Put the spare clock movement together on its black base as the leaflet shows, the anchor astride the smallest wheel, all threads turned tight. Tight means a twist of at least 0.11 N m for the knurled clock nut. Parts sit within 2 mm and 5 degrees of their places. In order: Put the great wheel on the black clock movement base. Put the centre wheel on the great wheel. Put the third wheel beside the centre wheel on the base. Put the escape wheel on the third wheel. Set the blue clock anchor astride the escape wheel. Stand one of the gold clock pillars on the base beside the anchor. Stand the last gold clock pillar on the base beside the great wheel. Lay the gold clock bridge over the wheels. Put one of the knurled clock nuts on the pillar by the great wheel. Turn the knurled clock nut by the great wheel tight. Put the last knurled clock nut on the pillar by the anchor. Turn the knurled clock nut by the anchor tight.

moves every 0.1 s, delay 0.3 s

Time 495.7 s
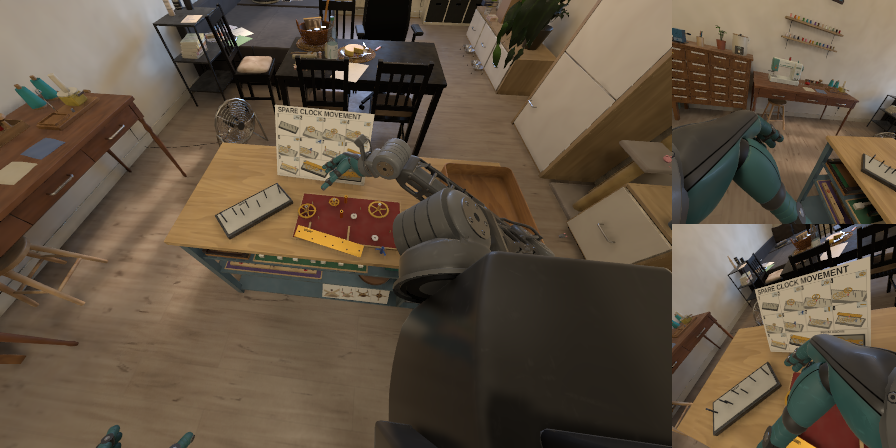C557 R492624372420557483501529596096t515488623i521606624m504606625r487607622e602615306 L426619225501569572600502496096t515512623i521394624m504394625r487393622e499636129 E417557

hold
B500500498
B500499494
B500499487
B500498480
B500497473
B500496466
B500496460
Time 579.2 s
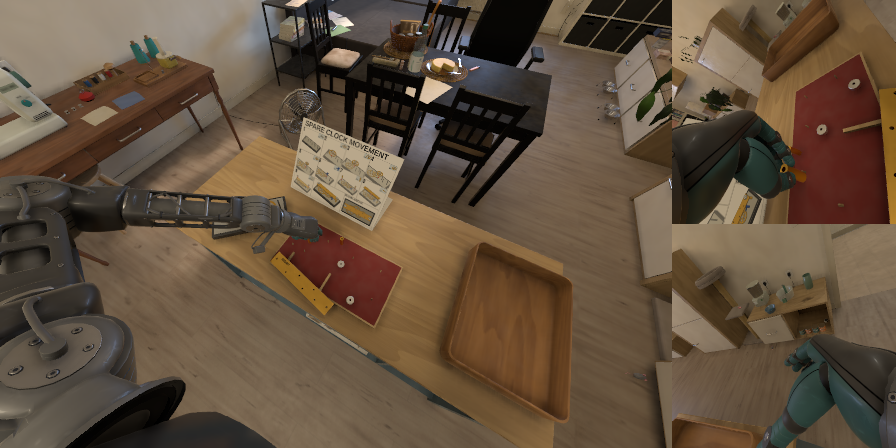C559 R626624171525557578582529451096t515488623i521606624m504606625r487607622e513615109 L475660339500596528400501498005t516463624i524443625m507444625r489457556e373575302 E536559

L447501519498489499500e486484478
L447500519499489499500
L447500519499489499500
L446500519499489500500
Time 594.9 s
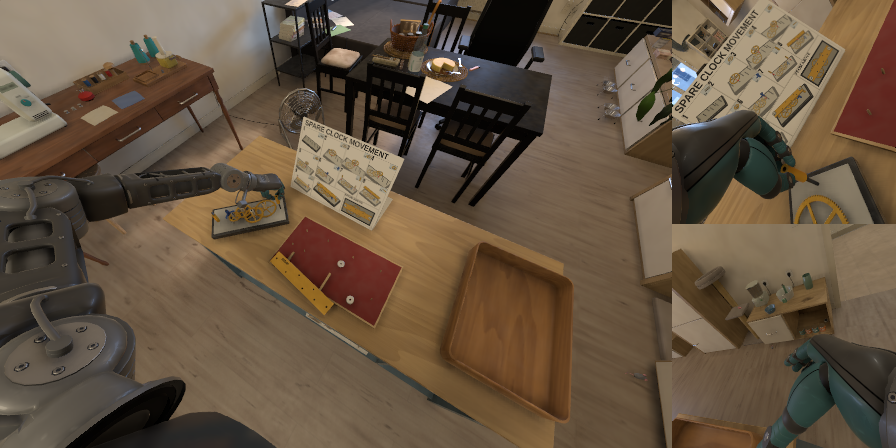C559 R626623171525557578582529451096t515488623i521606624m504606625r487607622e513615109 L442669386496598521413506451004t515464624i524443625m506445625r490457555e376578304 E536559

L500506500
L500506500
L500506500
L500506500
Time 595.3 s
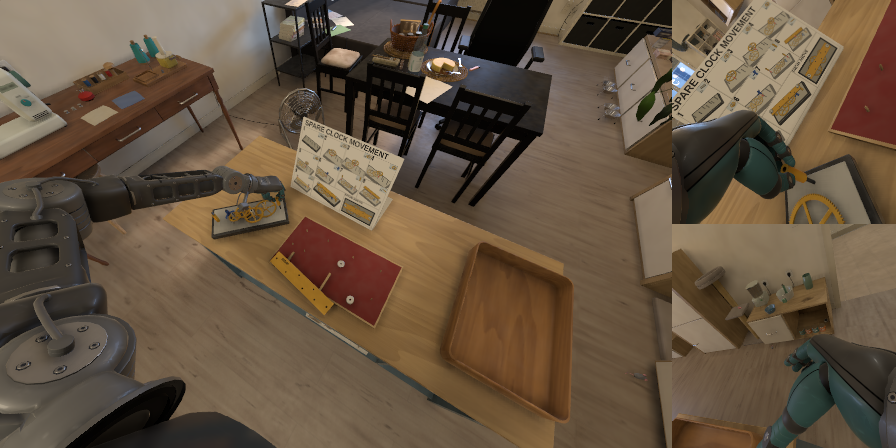C559 R626623171525557578582529451096t515488623i521606624m504606625r487607622e513615109 L442671386496598521413506451004t515464624i524443625m506445625r490457555e376579305 E536559

L500506500e503499503
L500506500
L500505500
L499506499
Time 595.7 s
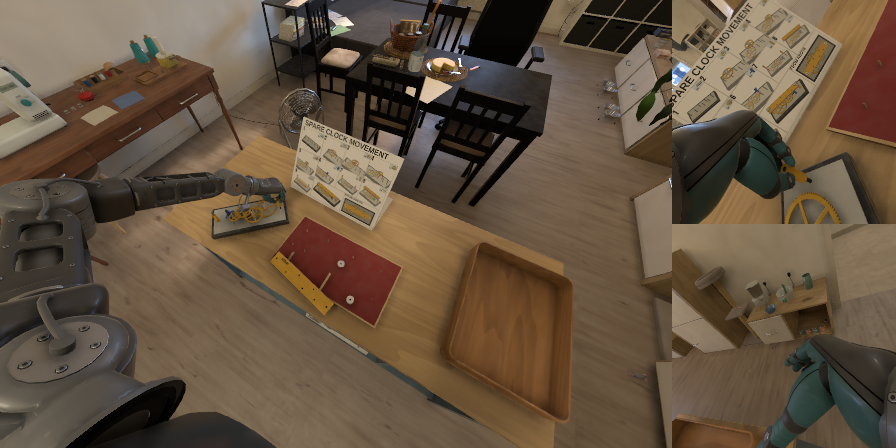C559 R626623171525557578582529451096t515488623i521606624m504606625r487607622e513615109 L442674386496598521413506451004t515464624i524443625m506445625r490457555e377580305 E536559

L500506500
L500506500
L500506499
L500505500
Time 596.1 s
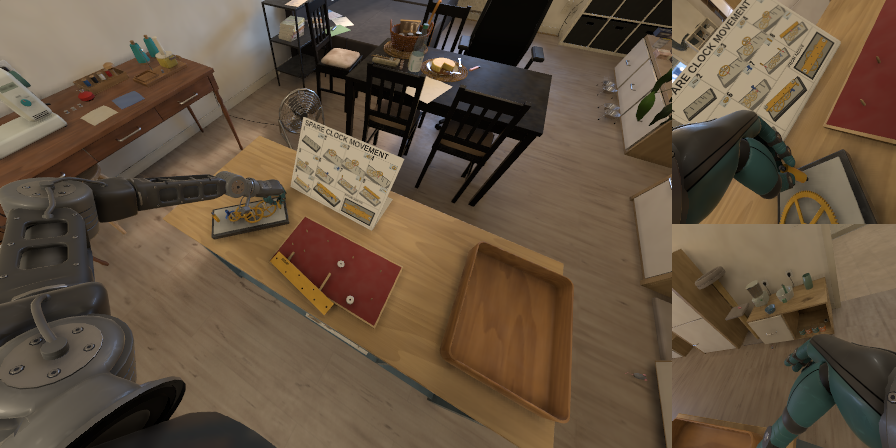C559 R626623171525557578582529451096t515488623i521606624m504606625r487607622e513615109 L441676386496598521413506451004t515464624i524443625m506445625r490457555e378580306 E536559

hold
hold
hold
Lt500496499i499504499m500502499
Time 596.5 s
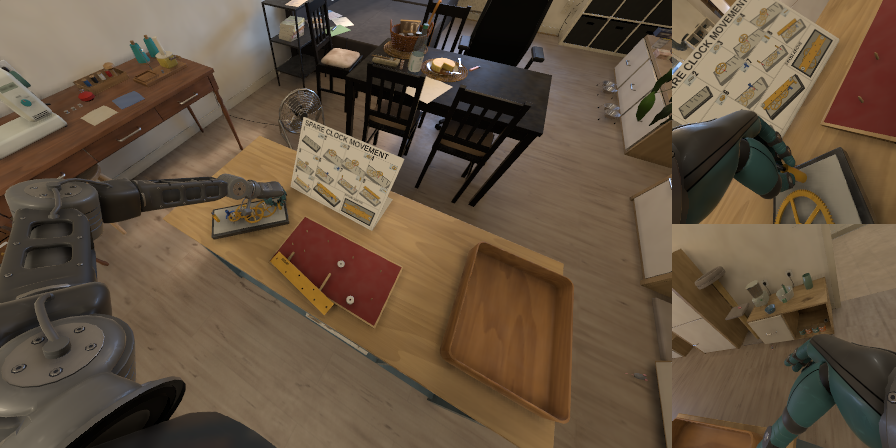C559 R626623171525557578582529451096t515488623i521606624m504606625r487607622e513615109 L442678386496598521413507451004t515464624i524443625m506445625r490457555e379581306 E536559

L500500500500500499500t499500500i500501500m500501500
Lt500502500i500498500m500498500
Lt500504500i500496500m500495500
Lt501510500i500488500m500486500r500501502
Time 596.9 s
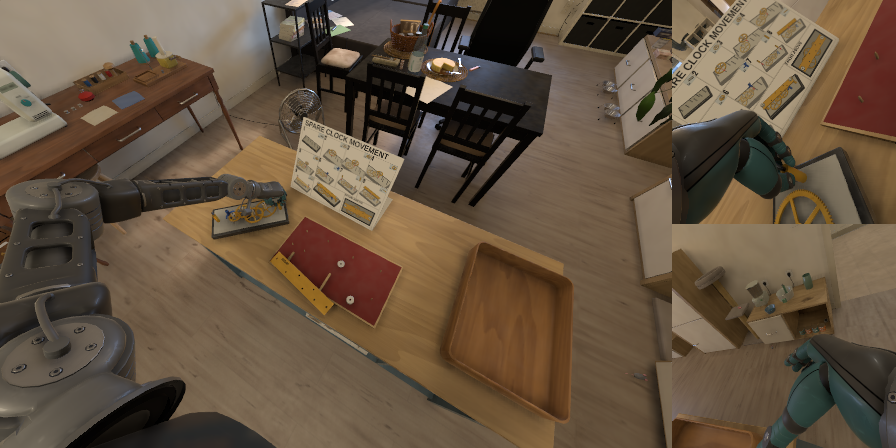C559 R626623171525557578582529451096t515488623i521606624m504606625r487607622e513615109 L442678386496598521413507451005t515464624i524443626m506445625r490457555e379582307 E536559

Lt501522500i500478499m500477499r500502506
Lt500521500i499480500m500479500r500502508
Li500485500m500485500r500502506
Lt500506500r500501504
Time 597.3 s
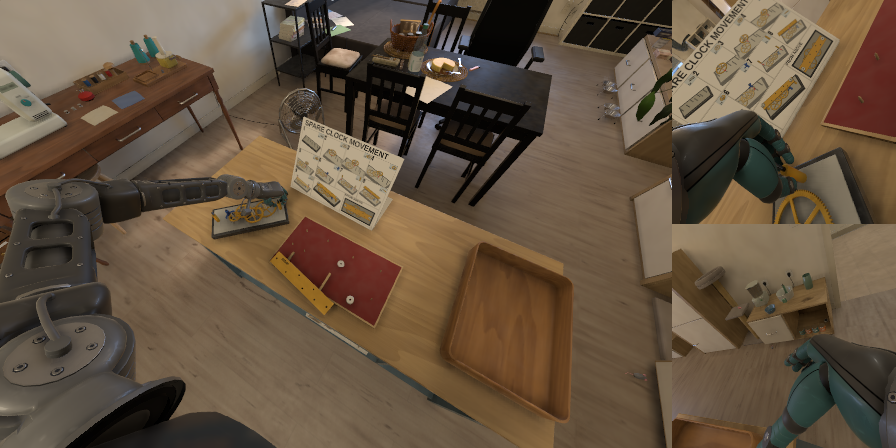C559 R626623171525557578582529451096t515488623i521606624m504606625r487607622e513615109 L442678386496598521413507451022t515472624i524434626m506435625r490458557e379582306 E536559

hold
Lr500500502
hold
L500499500
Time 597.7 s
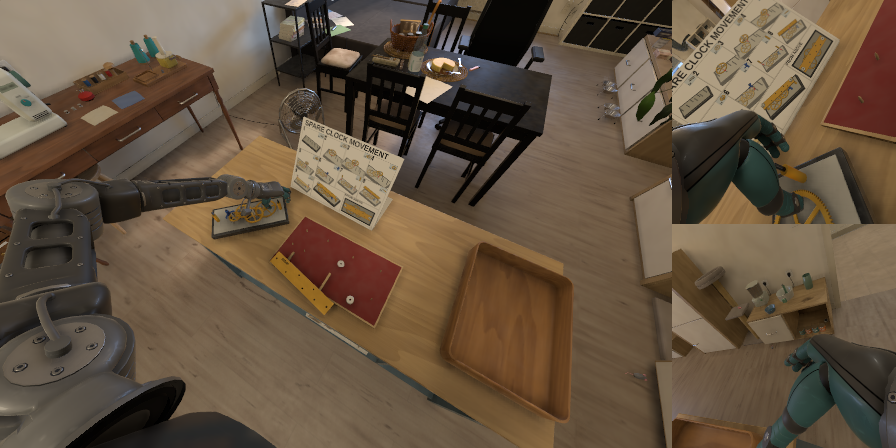C559 R626623171525557578582529451096t515488623i521606624m504606625r487607622e513615109 L442678386496598521413507451060t515490624i524415626m506416625r490460565e379582306 E536559

hold
L500493500
L500484500
L500477499500503501500
L501475495499508501500
L503479490498514501500
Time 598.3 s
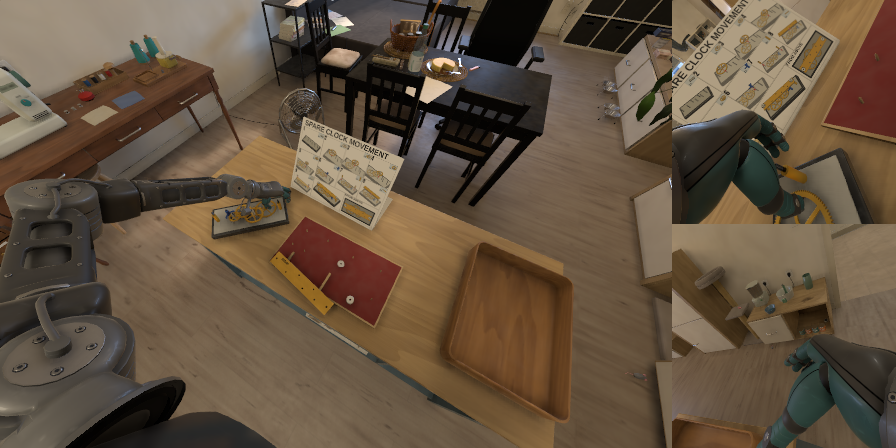C559 R626623171525557578582529451096t515488623i521606624m504606625r487607622e513615109 L442677386496598521413507451060t515491624i524415626m506415625r490460566e379581306 E536559

L506485484497518501500
L506492481497520501500
L507495479497520502500
L507497478497520502500
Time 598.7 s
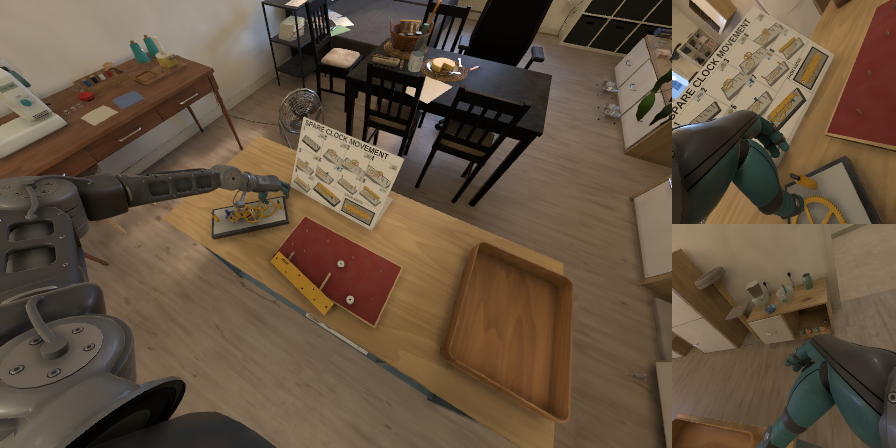C559 R626623171525557578582529451096t515488623i521606624m504606625r487607622e513615109 L442668384497598520409506460060t515491624i524415626m506415625r490460566e376577304 E536559

L508498478497520502500
L507500479498520502500
L507500479498520502500
L507500479498520503500
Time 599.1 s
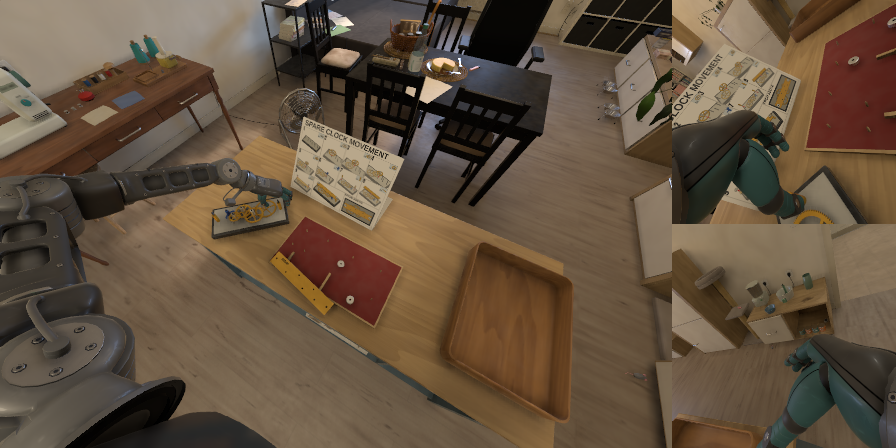C559 R626623171525557578582529451096t515488623i521606624m504606625r487607622e513615109 L445665375500599517401502487060t515491624i524415626m506415625r490460566e375577304 E536559

L507500479498520503500
L508499479499520503500
L508499478499520503500
L508500478499520503500
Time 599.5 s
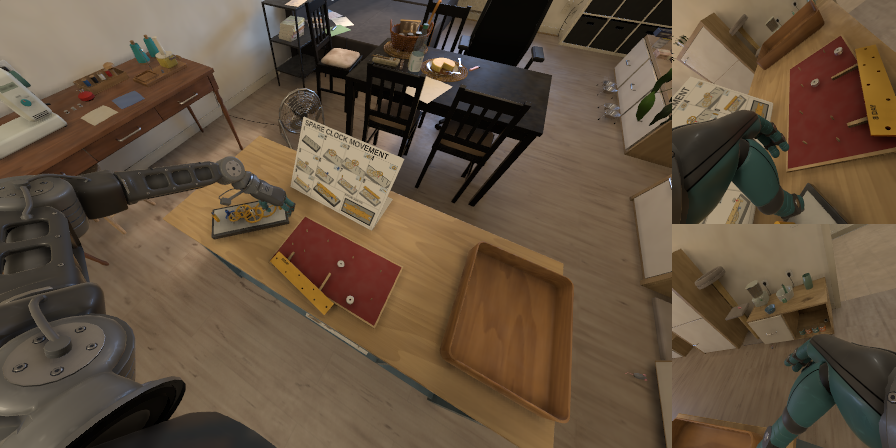C559 R626623171525557578582529451096t515488623i521606624m504606625r487607622e513615109 L448665366501599514401499516060t515491624i524415626m506415625r490460566e376577304 E536559

L507501478499520503500
L507500478499520503500
L507500478499520503500
L507500479500520503500
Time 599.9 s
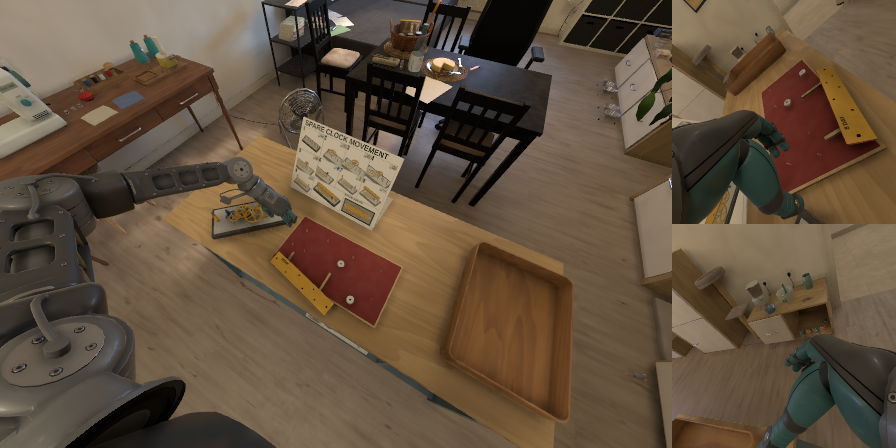C559 R626623171525557578582529451096t515488623i521606624m504606625r487607622e513615109 L451665358500599512410495543060t515491624i524415626m506415625r490460566e378578306 E536559

L508500478500520503500e507501506
L508499478500520504500
L508499479501520503500
L507500478501520503500
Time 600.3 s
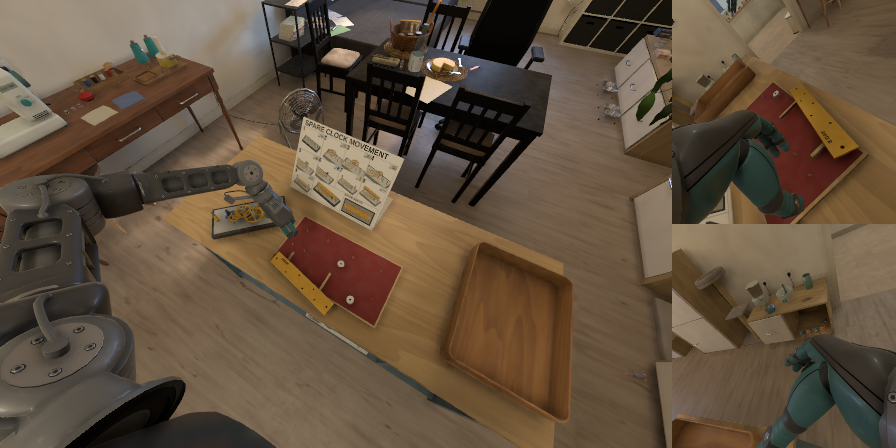C559 R626623171525557578582529451096t515488623i521606624m504606625r487607622e513615109 L454665349500599512426492567060t515491624i524415626m506415625r490460566e380580307 E536559

L507500478501520503500
L508500478501520503500
L508500478501519503500
L507500478501519503500
